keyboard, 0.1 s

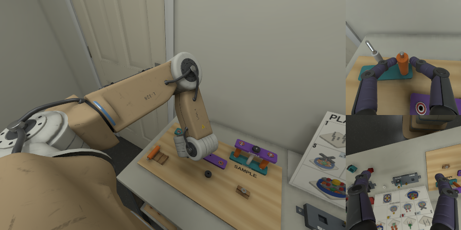R 388 242 -50, 0 100 0, -67 0 75, 126, tips 0 -74 146, 0 74 147. L 126 472 469, 37 51 78, 90 3 -44, 24, tips 0 20 145, 0 -20 146. Base. Head 48 39. Camera 550, 0 63 78, 100 0 0

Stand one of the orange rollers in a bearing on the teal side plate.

L> z8
